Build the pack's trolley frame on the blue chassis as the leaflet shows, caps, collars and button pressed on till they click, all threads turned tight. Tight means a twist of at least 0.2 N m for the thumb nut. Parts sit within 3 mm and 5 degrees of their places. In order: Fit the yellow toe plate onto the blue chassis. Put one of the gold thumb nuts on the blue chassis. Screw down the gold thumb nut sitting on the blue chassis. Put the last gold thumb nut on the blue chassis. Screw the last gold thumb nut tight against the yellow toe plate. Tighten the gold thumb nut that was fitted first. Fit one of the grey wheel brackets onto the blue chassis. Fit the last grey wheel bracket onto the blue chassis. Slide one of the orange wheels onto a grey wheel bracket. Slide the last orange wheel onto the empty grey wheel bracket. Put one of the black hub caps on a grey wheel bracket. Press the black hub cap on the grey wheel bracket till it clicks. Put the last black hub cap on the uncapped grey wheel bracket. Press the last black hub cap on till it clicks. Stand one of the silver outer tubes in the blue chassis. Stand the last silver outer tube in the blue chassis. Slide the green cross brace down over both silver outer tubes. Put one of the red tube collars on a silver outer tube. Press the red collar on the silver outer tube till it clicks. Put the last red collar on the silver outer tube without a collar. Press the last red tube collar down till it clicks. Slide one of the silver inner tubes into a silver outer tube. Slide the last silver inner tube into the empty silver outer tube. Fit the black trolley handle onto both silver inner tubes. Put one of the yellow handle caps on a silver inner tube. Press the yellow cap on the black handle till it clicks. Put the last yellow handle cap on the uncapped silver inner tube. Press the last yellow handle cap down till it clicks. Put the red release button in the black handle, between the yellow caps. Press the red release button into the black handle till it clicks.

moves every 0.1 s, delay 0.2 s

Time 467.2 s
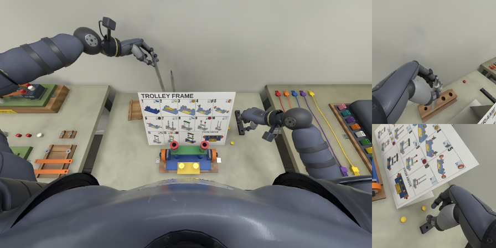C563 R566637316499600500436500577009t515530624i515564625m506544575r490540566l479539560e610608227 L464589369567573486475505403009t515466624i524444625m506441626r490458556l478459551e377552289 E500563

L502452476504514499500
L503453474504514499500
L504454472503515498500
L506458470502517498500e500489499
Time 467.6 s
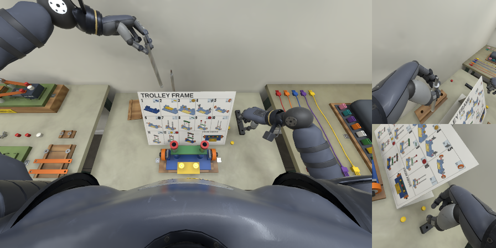C563 R566637316499600500436500577009t515530624i515564625m506544575r490540566l479539560e610608228 L465570359564574479458511410009t515466624i524444625m506441626r490458556l478459551e374546285 E500563

L508464468502518498500
L509472466501519498500
L509481462501519499500
L509490459501519499500
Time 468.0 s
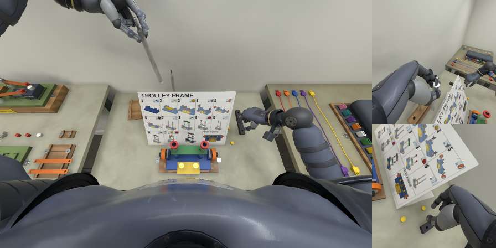C563 R566637316499600500436500577009t515530624i515564625m506544575r490540566l479539560e610608228 L467550344558574465435517426009t515466624i524444625m506441626r490458556l478459551e374542284 E500563

L509499456501518498500
L509508453501518498500e495507494
L508515451502516498500e493507490
L506520451502514497500e491509486
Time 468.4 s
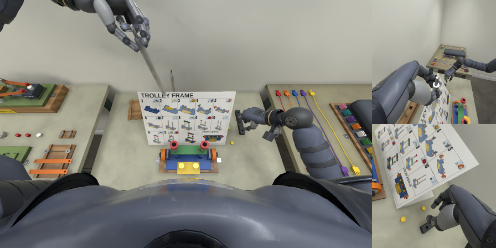C563 R566637316499600500436500577009t515530624i515564625m506544575r490540566l479539560e610608228 L471547325548574452417519447009t515466624i524444625m506441626r490458556l478459551e374543284 E500563

L504523452502512496500e490511484
L503526454502509496500e489511479
L502527456502507497500
L501528458502506496500
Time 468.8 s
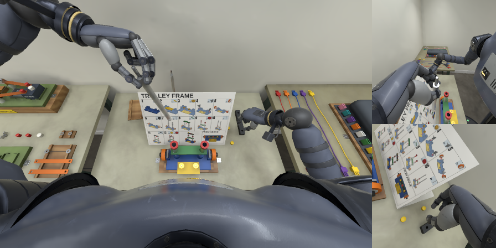C563 R566637316499600500436500577009t515530624i515564625m506544575r490540566l479539560e610608227 L473555306541573446410524464008t515466624i524444625m506441626r490458556l478459551e370547279 E500563

L501523465502505496500
L500516477502503498500
L500509488
Lt501490497i498505498m500506497r500499500
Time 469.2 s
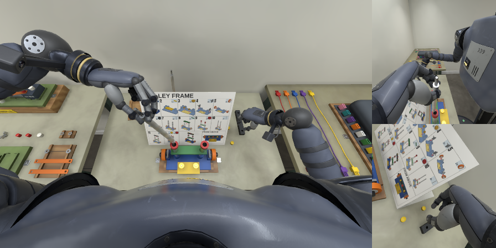C563 R566637316499600500436500577009t515530624i515564625m506544575r490540566l479539560e610608228 L474568287540573445408531474008t515466624i524444625m506442626r490458556l478459551e366552269 E500563

hold
hold
Li499506498
L500501500500500499500
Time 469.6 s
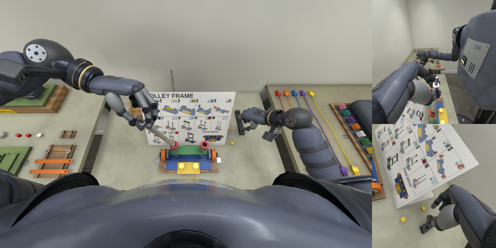C563 R566637316499600500436500577009t515530624i515564625m506544575r490540566l479539560e610608227 L474569285540573445408531474009t515466624i524443625m506442625r490457556l478459551e365552267 E500563

L500503500501500498500
L500505501501500498500
L500506500501500499500
L500506500
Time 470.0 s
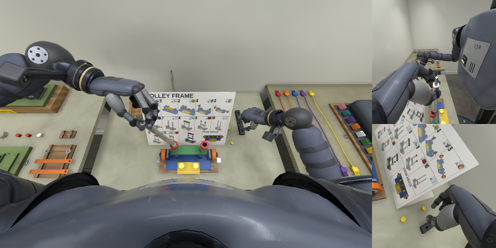C563 R566637316499600500436500577009t515530624i515564625m506544575r490540566l479539560e610608227 L474570285541573446409533475009t515466624i524444625m506442625r490457556l478459551e365553266 E500563

L499503500
L497501499
L496500499
L497500499
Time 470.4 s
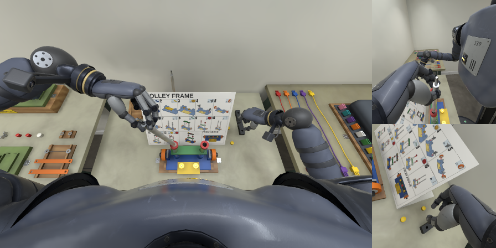C563 R566637316499600500436500577009t515530624i515564625m506544575r490540566l479539560e610608227 L473572285542573446409533475009t515466624i524444625m506442625r490457556l478459551e365553266 E500563

L500500500500500501500
L504500501499500502500
L506499501499500503500
L506499502499500503500t500490497
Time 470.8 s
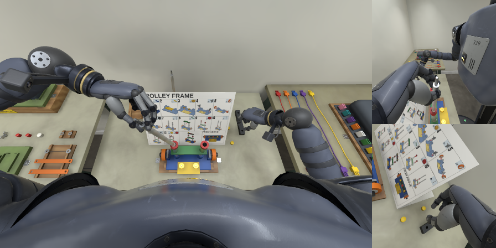C563 R566637316499600500436500577009t515530624i515564625m506544575r490540566l479539560e610608227 L473572285541574446409532475009t515466624i524444625m506442625r490457556l478459551e364553265 E500563

L506499502499500503500
L506499501499500503500
L506499501500500504500
L506499502500500503500
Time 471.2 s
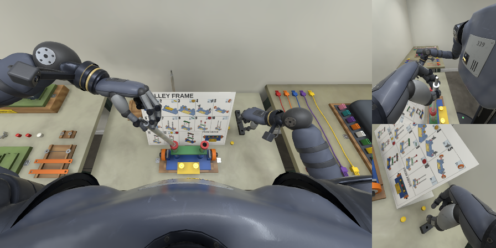C563 R566637316499600500436500577009t515530624i515564625m506544575r490540566l479539560e610608227 L475572285537574445407528474009t515467624i524444625m506442625r490457556l478459551e366553269 E500563

L506500502499499503500
L506500502499499503500
L505500501499500503500
L506500501499500503500
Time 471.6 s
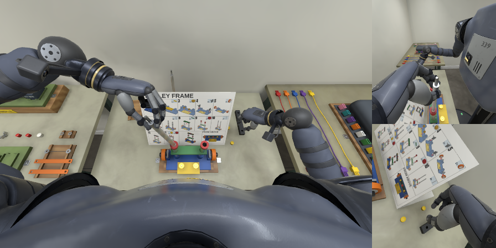C563 R566637316499600500436500577009t515530624i515564625m506544575r490540566l479539560e610608227 L478572286534576444406522473009t515467624i524444625m506442625r490457556l478459551e368553274 E500563

L506501501500500503500
L506500502500500503500e504494509
L506500502499500503500
L506500501499500503500
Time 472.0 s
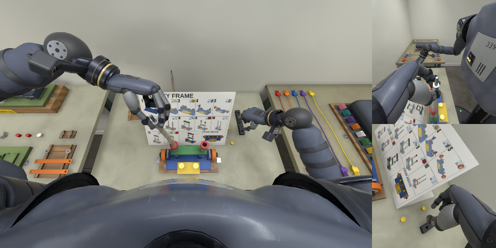C563 R566637316499600500436500577009t515530624i515564625m506544575r490540566l479539560e610608227 L480572287530577443405518473009t515467624i524444625m506442625r490457556l478459551e370552278 E500563

L505500501499500503500
L505501502499500503500
L506501502
L506501502499500502500
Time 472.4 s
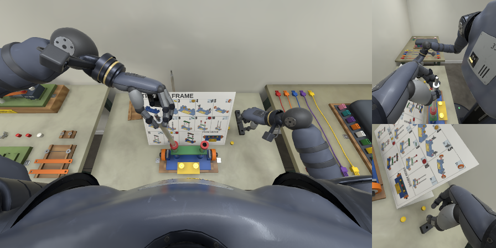C563 R566637316499600500436500577009t515530624i515564625m506544575r490540566l479539560e610608227 L482572287527577442405514473009t515467624i524444625m506442625r490457556l478459551e372550282 E500563

L505502501499500503500
L505502501500500503500
L506501501500500502500
L506502501499500502500
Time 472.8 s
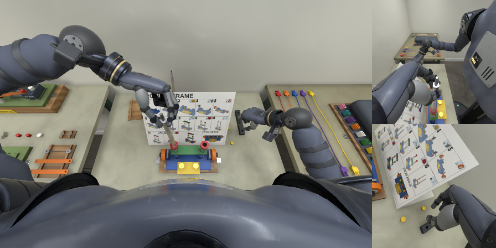C563 R566637316499600500436500577009t515530624i515564625m506544575r490540566l479539560e610608227 L485573288524577441404509473009t515467624i524444625m506442625r490457556l478459551e375549286 E500563

L503503501499500502500
L501504501
L500504500
hold
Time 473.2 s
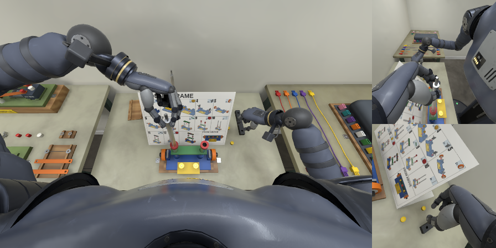C563 R566637316499600500436500577009t515530624i515564625m506544575r490540566l479539560e610608227 L487574289521577440404506473009t515467624i524444625m506442625r490457556l478459551e377549289 E500563

hold
hold
L500511500
L500523500
L500529500
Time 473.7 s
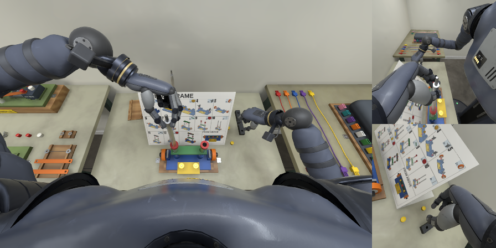C563 R566637316499600500436500577009t515530624i515564625m506544575r490540566l479539560e610608227 L487575289521577440404506473009t515467624i524444625m506442625r490457556l478459551e377549289 E500563

L499531500e499510498
L500531500t499490497
L500531500
L500531500t499488496
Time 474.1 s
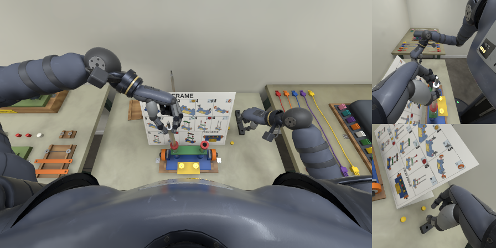C563 R566637316499600500436500577009t515530624i515564625m506544575r490540566l479539560e610608227 L487587289521577440404506473009t515467624i524444625m506442625r490457556l478459551e377554288 E500563

L500531500t500488497
L500531500m500507497
L500529500
L500523500
